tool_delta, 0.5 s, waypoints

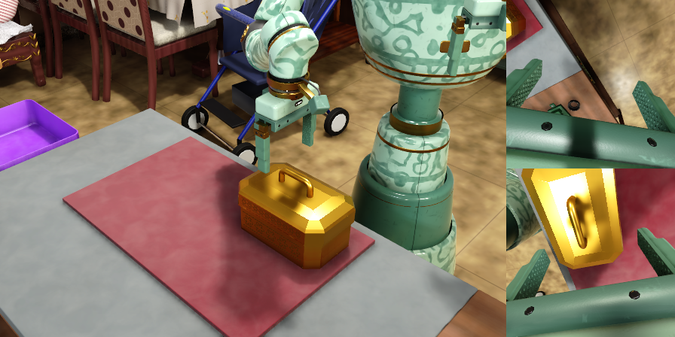R 56 544 844, 1 100 1, -70 2 -71, 106. L 387 394 867, 0 100 0, 100 0 4, 110. Base. Camera 750, 0 57 82, 100 1 0

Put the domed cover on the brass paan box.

R469589484501500500504 L500500500 B500500500
